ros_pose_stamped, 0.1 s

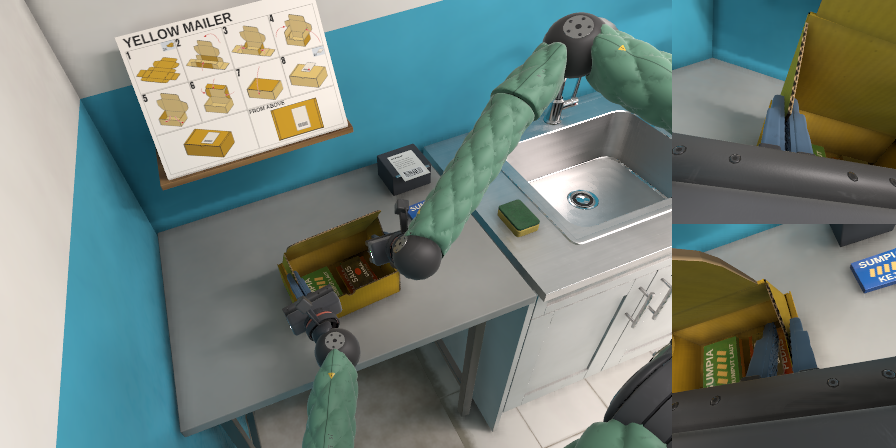R 691 237 145, 80 -15 -57, -22 -97 -5, 14. L 730 445 122, 100 -8 0, -8 -100 5, 2. Base. Camera 70 628 956, 64 -30 -71, -52 -84 -12
right_pose: {position: {x: 0.6915, y: 0.2368, z: 0.1455}, orientation: {x: 0.881, y: -0.109, z: 0.460, w: 0.028}}
right_gripper: {position: 0.0144}
left_pose: {position: {x: 0.7297, y: 0.4447, z: 0.1222}, orientation: {x: 0.708, y: -0.009, z: 0.705, w: 0.045}}
left_gripper: {position: 0.0023}
base: {forward: 0.0000, left: 0.0000, turn_left: 0.000}

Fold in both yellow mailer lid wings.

right_pose: {position: {x: 0.6911, y: 0.2373, z: 0.1460}, orientation: {x: 0.880, y: -0.110, z: 0.462, w: 0.028}}
right_gripper: {position: 0.0204}
left_pose: {position: {x: 0.7295, y: 0.4457, z: 0.1214}, orientation: {x: 0.708, y: -0.009, z: 0.705, w: 0.045}}
left_gripper: {position: 0.0000}
base: {forward: 0.0001, left: 0.0000, turn_left: -0.001}
